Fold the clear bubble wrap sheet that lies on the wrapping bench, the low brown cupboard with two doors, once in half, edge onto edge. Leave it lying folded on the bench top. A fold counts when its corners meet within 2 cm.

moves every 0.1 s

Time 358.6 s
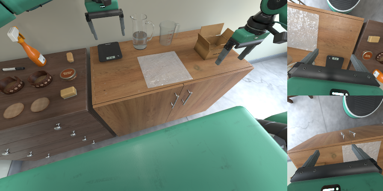C557 R593583343500600500404500471110e652559279 L461570369500600499404499471110e397529302

R499499499 L499499499
R499496499 L499497498
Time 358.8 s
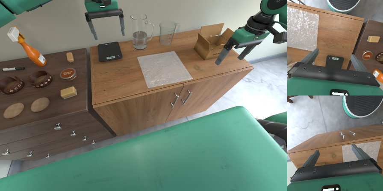C557 R592583343500600500404500471110e652559279 L460570369500600499404499471110e397529302

R499490499e500491501 L500491498e502493501
R500483498e500483501 L500483498e502484501
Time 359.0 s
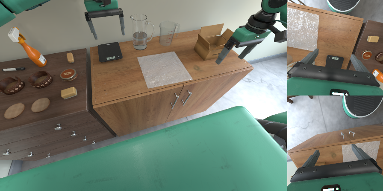C557 R592582343500600500404500471110e652559279 L461570368500600499404499472110e397530302

R500476498e500478501 L499475498e502479501
R499473498e499477503 L499473498e503478501
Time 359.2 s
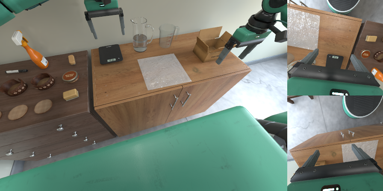C557 R593581343500600500404500471110e652560279 L460569368500600499404499472110e397529302

R499475499e499477503 L499475499e503479501
R499479499e500479501 L499480499e502481501
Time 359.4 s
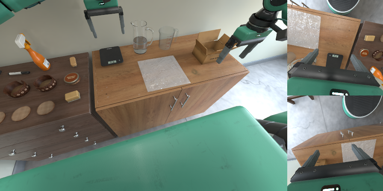C557 R593581343500600500404500471110e652559279 L461568369500600499404499472110e397529302

R499481499e500480501 L499481499e502482501
R499481498e500481501 L499481499e502483501
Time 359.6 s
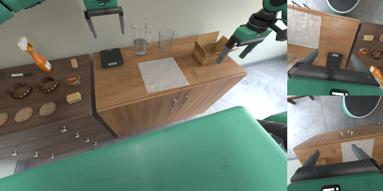C557 R593581343500600500404500471110e652559279 L460568369500600499404499472110e397529302

R499480498e500481501 L500481498e502483501
R499481499e500481501 L500481498e501483501
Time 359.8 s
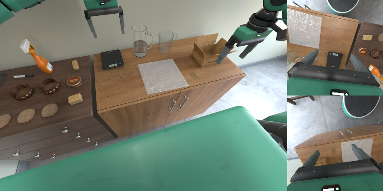C557 R592581343500600500404500471110e652559279 L461568368500600499404499472110e397529302

R499482499e500480501 L499482498e501483502
R500486499e500482499 L499487499e500485502
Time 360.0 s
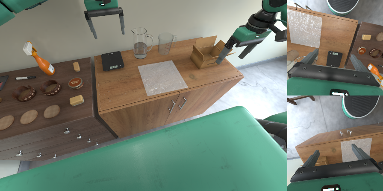C557 R592582343500600500404500471110e652560279 L461569369500600499404499472110e397529302

L499494499
hold
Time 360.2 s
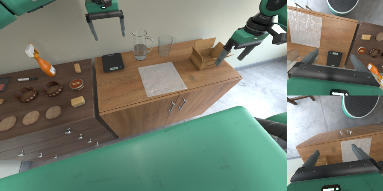C557 R593584343500600500404500471110e652559279 L461571369500600499404499472110e397529302

hold
hold
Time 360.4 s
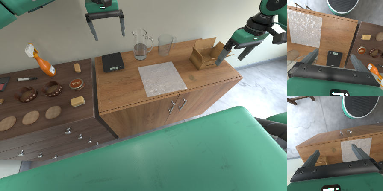C557 R593583343500600500404500471110e652559278 L461571369500600499404499472110e397529302

hold
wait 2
R499500499
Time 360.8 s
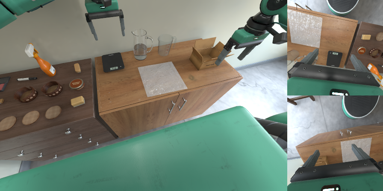C557 R593583343500600500404500471110e652559279 L461571369500600499404499472110e397529302

R500502500501500499500
R501503501
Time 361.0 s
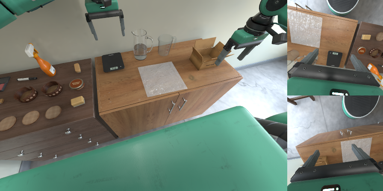C557 R593584344500600501404500471110e652559278 L461571369500600499404499472110e397529302

R501504501501500500500
R501505502502500499500
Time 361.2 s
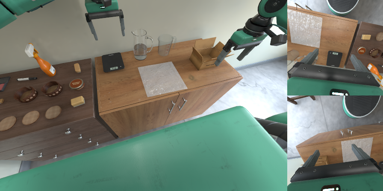C557 R593585344500600501404501471110e653560278 L461571369500600499404499472110e397529302

R502507503
R502509504502500499500
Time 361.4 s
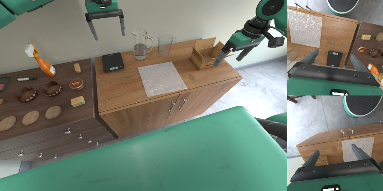C557 R594587345501600503404502471110e653560278 L461571369500600499404499472110e397529302

R503511504503500499500e499506499
R502511505503500499500e500508500 Le503503502
